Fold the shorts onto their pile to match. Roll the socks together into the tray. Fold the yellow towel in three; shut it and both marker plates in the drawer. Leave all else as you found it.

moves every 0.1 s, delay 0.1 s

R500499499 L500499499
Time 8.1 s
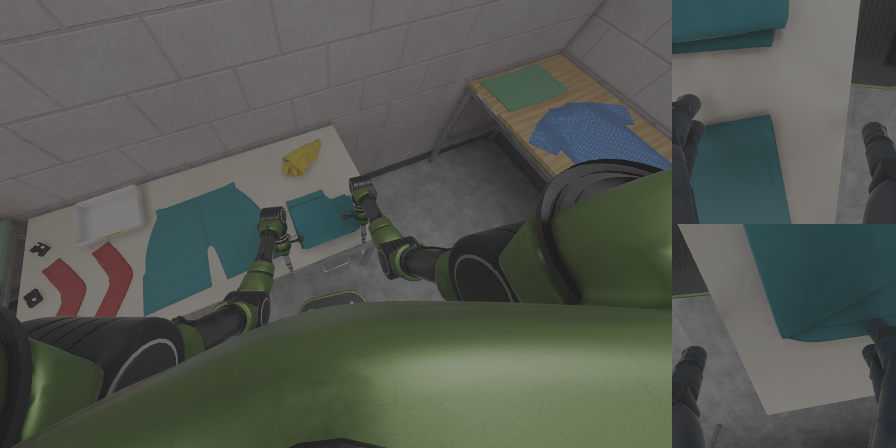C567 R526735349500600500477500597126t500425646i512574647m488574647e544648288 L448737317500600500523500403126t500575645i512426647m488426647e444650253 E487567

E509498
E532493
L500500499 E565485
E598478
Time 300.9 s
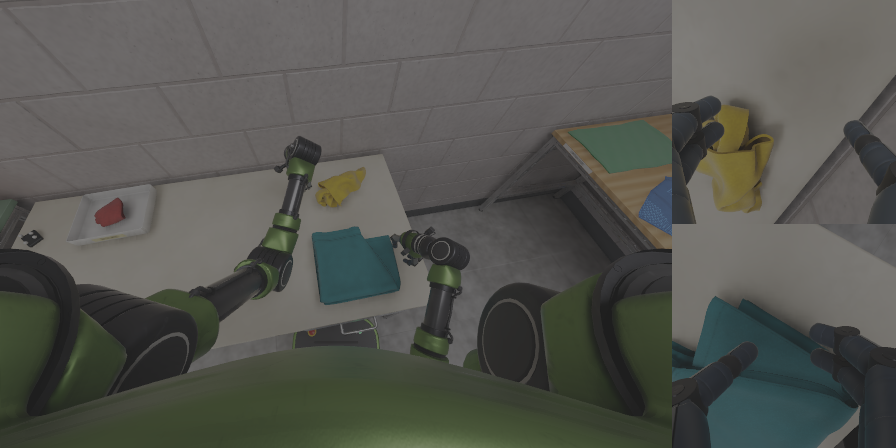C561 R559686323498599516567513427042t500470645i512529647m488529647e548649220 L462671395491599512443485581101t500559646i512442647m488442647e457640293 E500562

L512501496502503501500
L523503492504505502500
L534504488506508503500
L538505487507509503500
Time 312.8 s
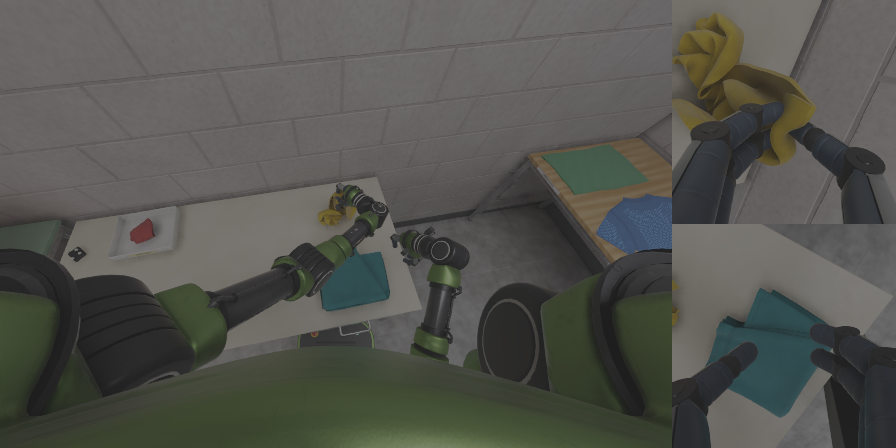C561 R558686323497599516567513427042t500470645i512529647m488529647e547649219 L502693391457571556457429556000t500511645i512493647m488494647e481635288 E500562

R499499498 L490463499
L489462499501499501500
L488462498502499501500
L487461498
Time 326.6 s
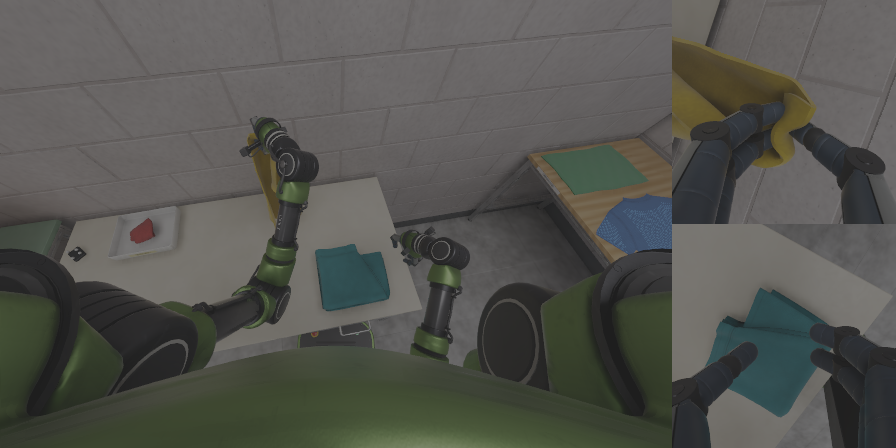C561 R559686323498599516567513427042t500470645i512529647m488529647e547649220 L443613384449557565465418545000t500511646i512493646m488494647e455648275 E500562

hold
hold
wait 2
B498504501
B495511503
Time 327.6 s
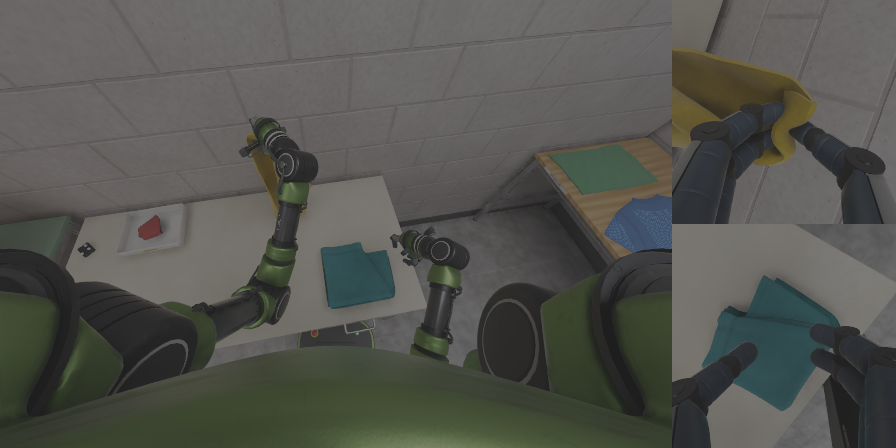C561 R557686322497599516567513427042t500470645i512529647m488529647e543649217 L442613383449557565465418545000t500511646i512493646m488494647e450648272 E500562

B475551514
B472556516
B471559517
B470560517
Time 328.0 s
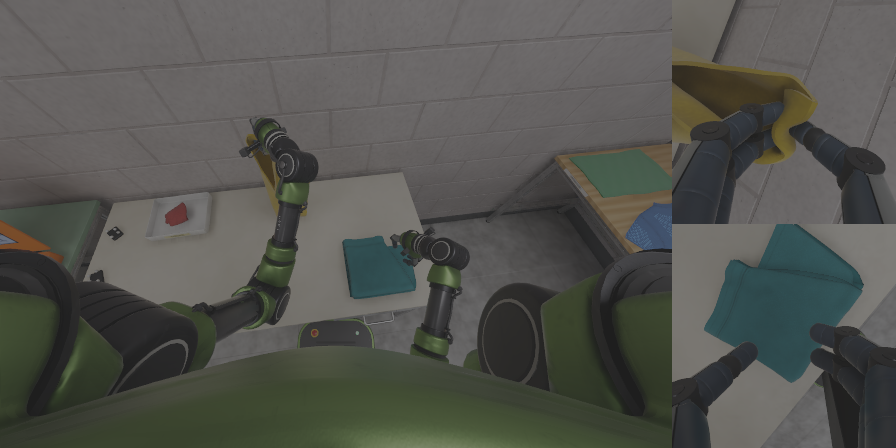C561 R558686322498599516567513427042t500470645i512529647m488529647e544649218 L443614384449557565465418545000t500511646i512493646m488494647e451648273 E500562

B470561516
B470560516
B472557516
B474553515
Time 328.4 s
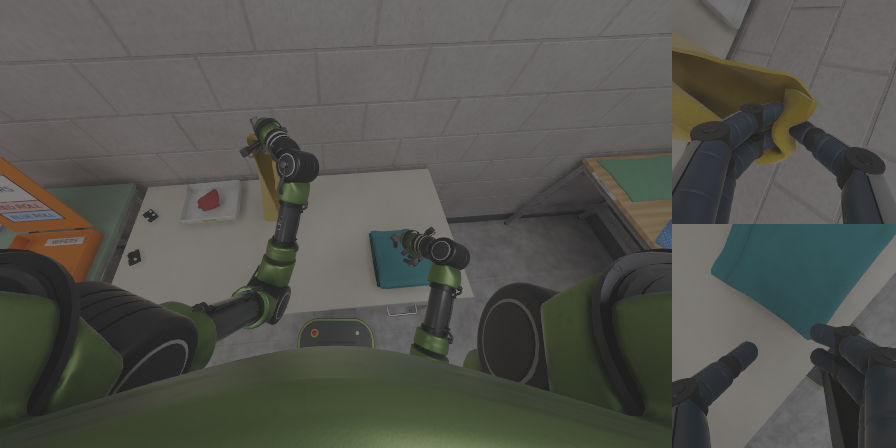C561 R559686323498599516567513427042t500470645i512529647m488529647e545649218 L444614384449557565465418545000t500511646i512493646m488494647e453648273 E500562

B476548513
B480541511
B484533509
B488524507
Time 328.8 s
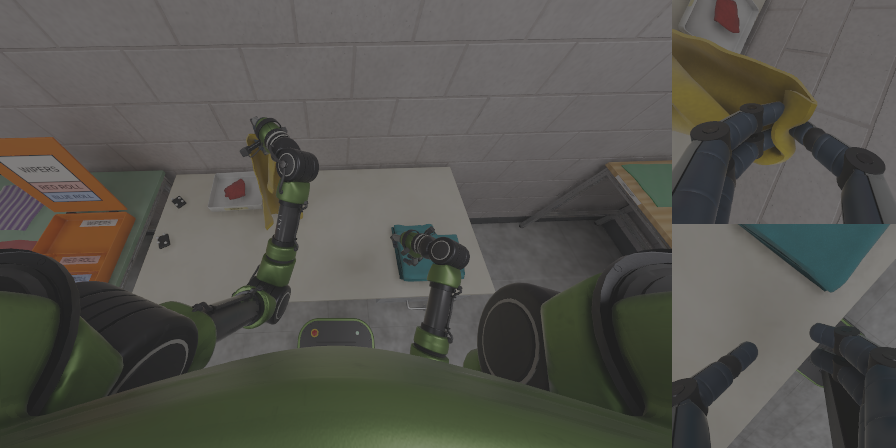C561 R559685323498599516567513427042t500470645i512529647m488529647e547649220 L444614384450557565465418545000t500511646i512493646m488494647e455648275 E500562

B492515505
hold
hold
hold
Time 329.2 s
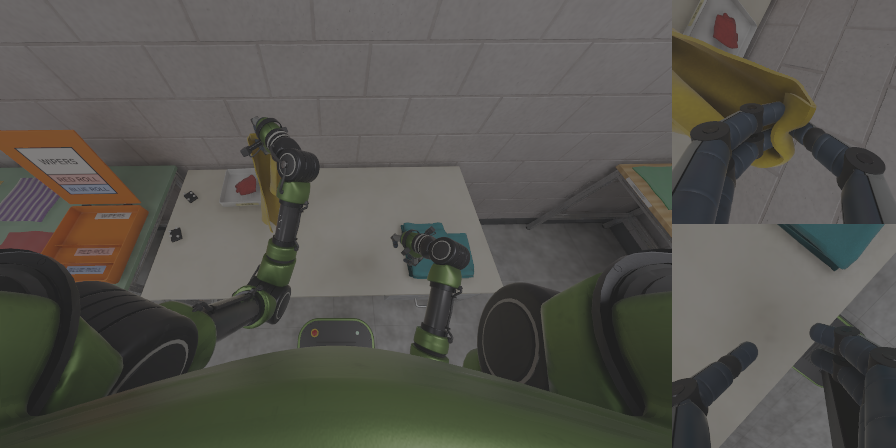C561 R559686323498599516567513427042t500470645i512529647m488529647e549649221 L444613384450557565465418545000t500511646i512493646m488494647e457648276 E500562

hold
hold
hold
hold
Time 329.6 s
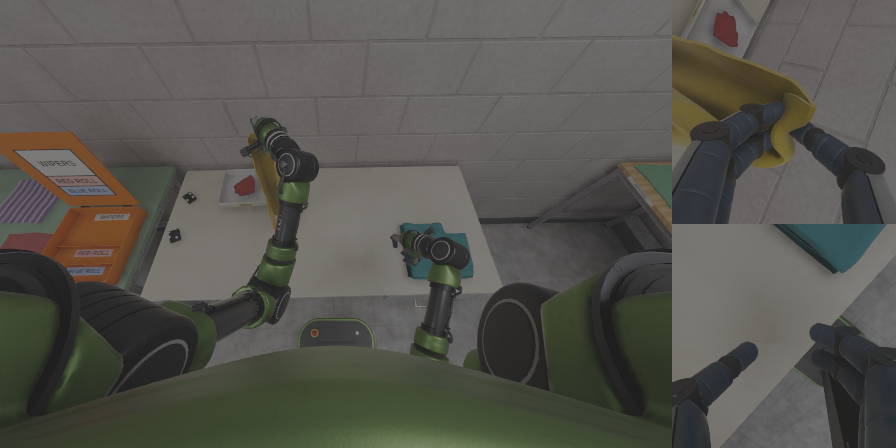C561 R558686323497599516567513427042t500470645i512529647m488529647e547649219 L443614384449557565465418545000t500511646i512493646m488494647e455648275 E500562

hold
hold
R501500500
hold
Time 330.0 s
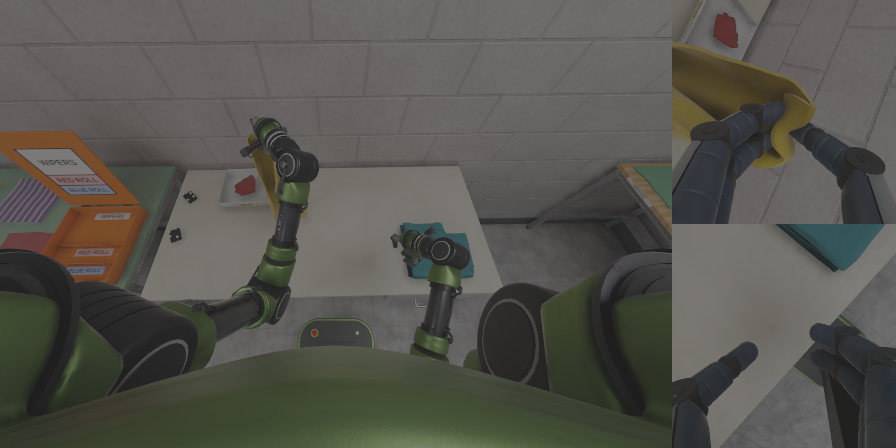C561 R559686323498599516567513427042t500470645i512529647m488529647e547649220 L444614384449557565465418545000t500511646i512493646m488494647e455648275 E500562

hold
hold
hold
hold
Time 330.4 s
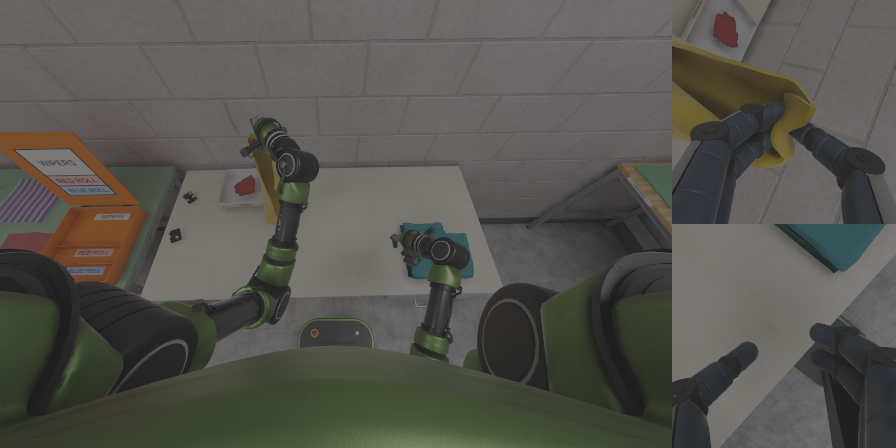C561 R559686323498599516567513427042t500470645i512529647m488529647e547649220 L444613384449557565465418545000t500511646i512493646m488494647e455648275 E500562

hold
hold
hold
hold
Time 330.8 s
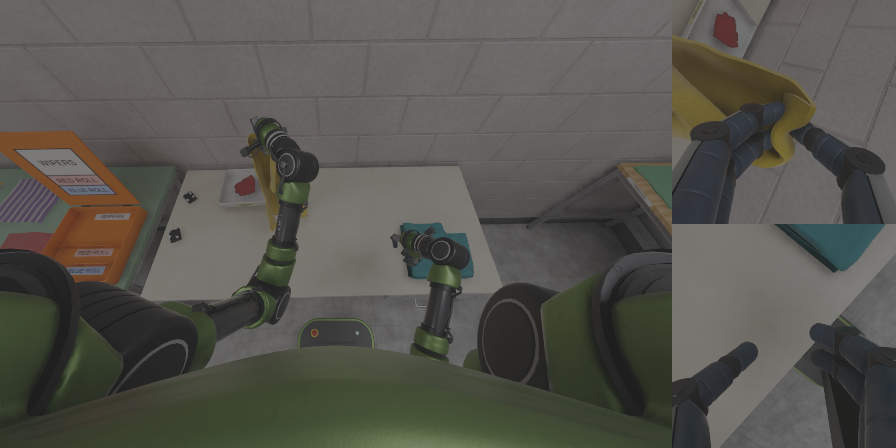C561 R559686323498599516567513427042t500470645i512529647m488529647e547649220 L444614384449557565465418545000t500511646i512493646m488494647e455648275 E500562

hold
hold
hold
hold
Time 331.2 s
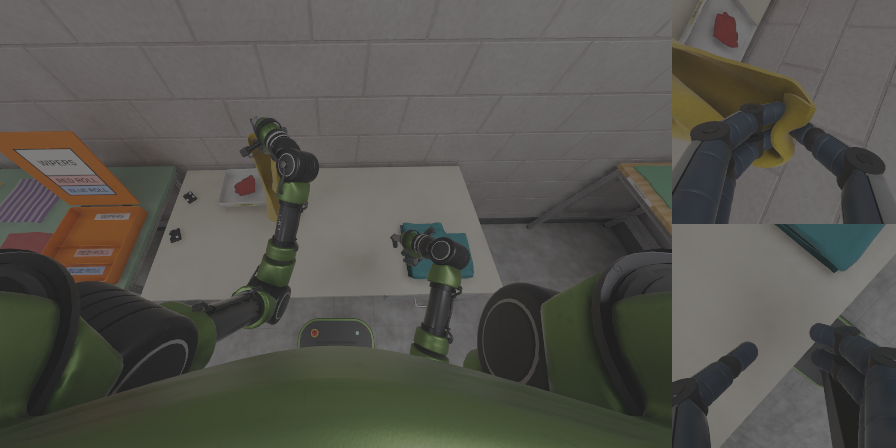C561 R559686323498599516567513427042t500470645i512529647m488529647e547649220 L444614384449557565465418545000t500511646i512493646m488494647e455648275 E500562

hold
hold
hold
hold
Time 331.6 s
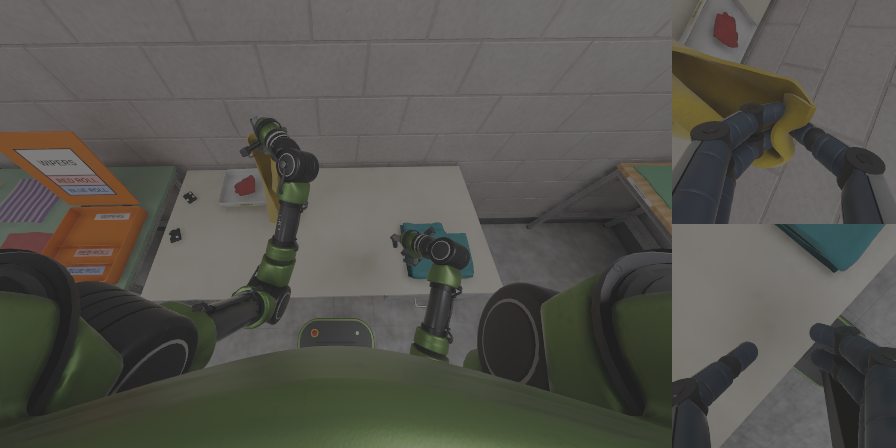C561 R559686323498599516567513427042t500470645i512529647m488529647e547649220 L444614384449557565465418545000t500511646i512493646m488494647e455648275 E500562

hold
hold
hold
hold
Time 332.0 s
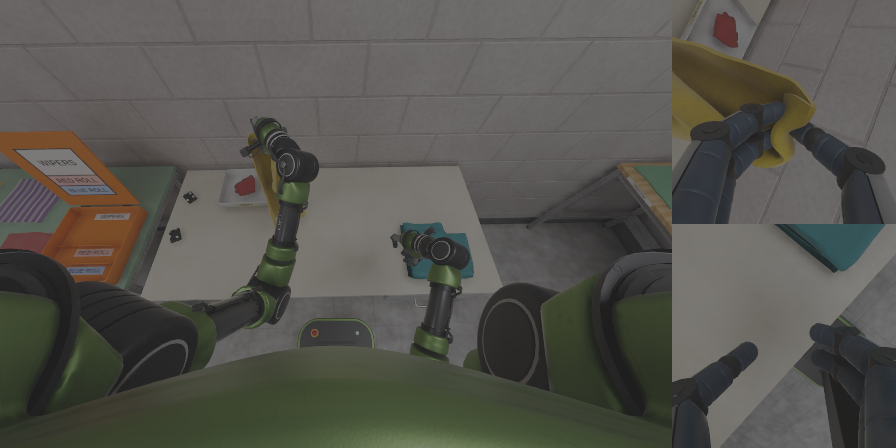C561 R559686323498599516567513427042t500470645i512529647m488529647e547649220 L444614384449557565465418545000t500511646i512493646m488494647e455648275 E500562

hold
hold
hold
hold
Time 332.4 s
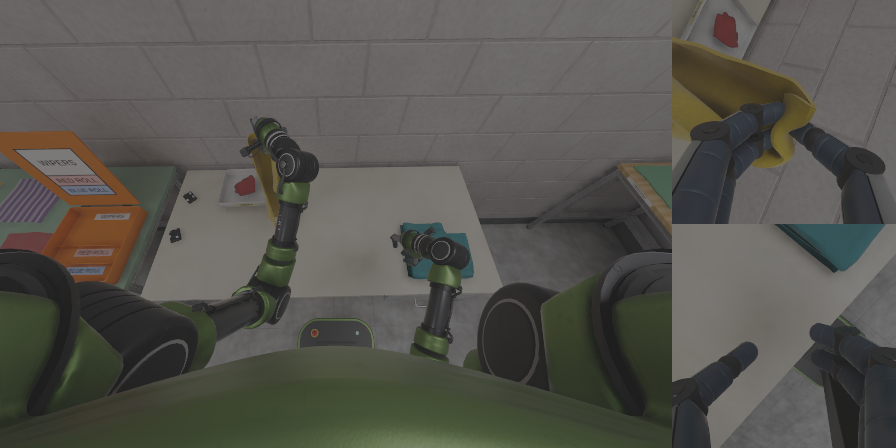C561 R559686323498599516567513427042t500470645i512529647m488529647e547649220 L444614384449557565465418545000t500511646i512493646m488494647e455648275 E500562

hold
hold
hold
hold
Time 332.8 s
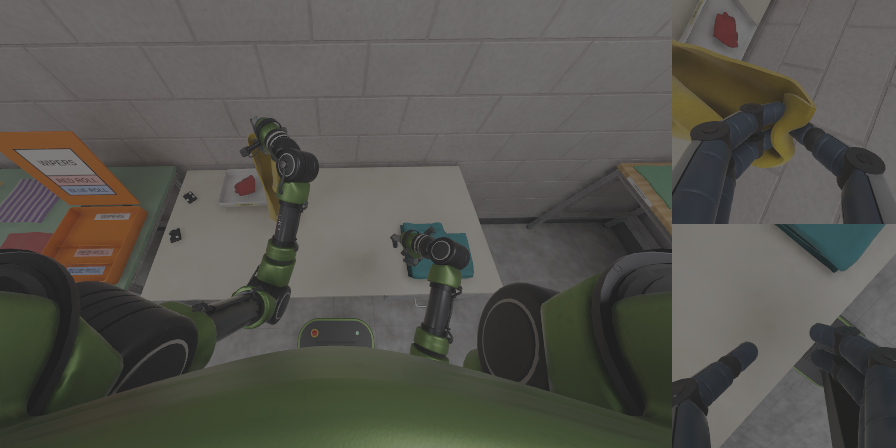C561 R559686323498599516567513427042t500470645i512529647m488529647e547649220 L444614384449557565465418545000t500511646i512493646m488494647e455648275 E500562

hold
hold
hold
hold
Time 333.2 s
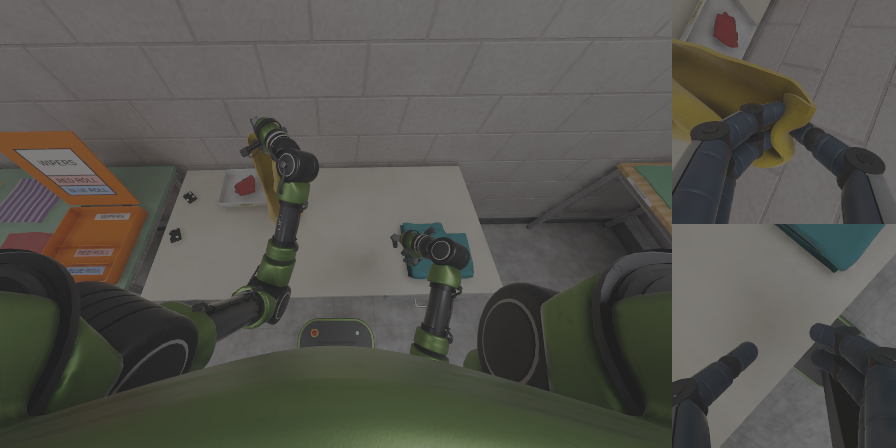C561 R559686323498599516567513427042t500470645i512529647m488529647e547649220 L444614384449557565465418545000t500511646i512493646m488494647e455648275 E500562

hold
hold
hold
hold
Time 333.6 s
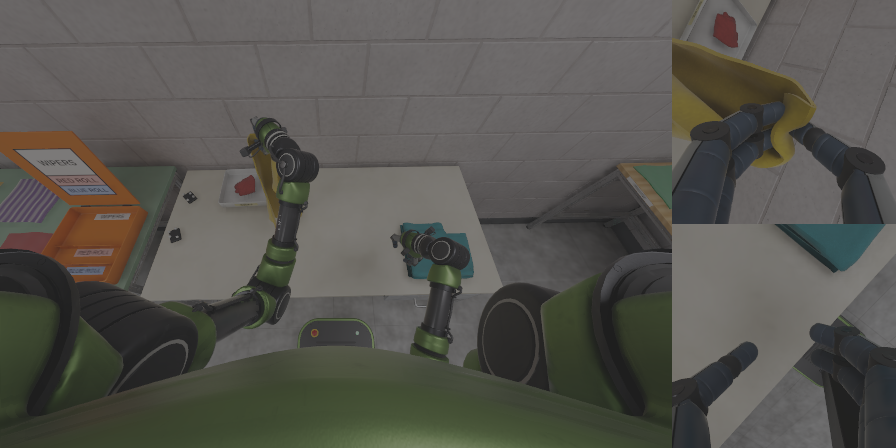C561 R559686323498599516567513427042t500470645i512529647m488529647e547649220 L444614384449557565465418545000t500511646i512493646m488494647e455648275 E500562

hold
hold
hold
hold
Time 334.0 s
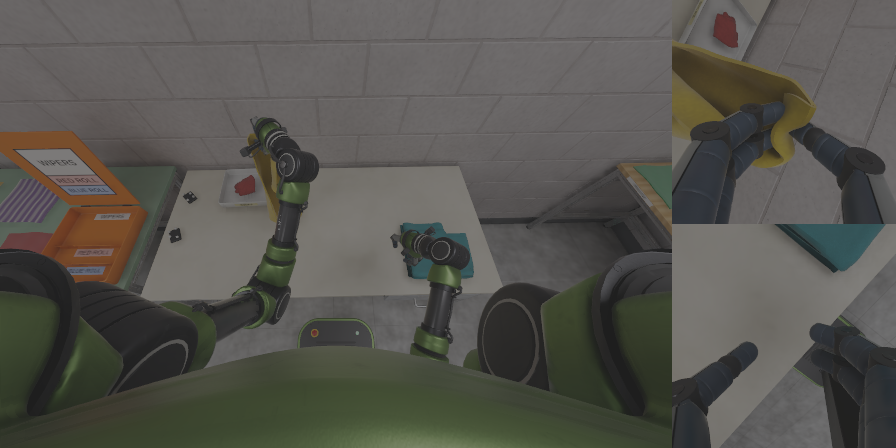C561 R559686323498599516567513427042t500470645i512529647m488529647e547649220 L444614384449557565465418545000t500511646i512493646m488494647e455648275 E500562

hold
hold
hold
hold
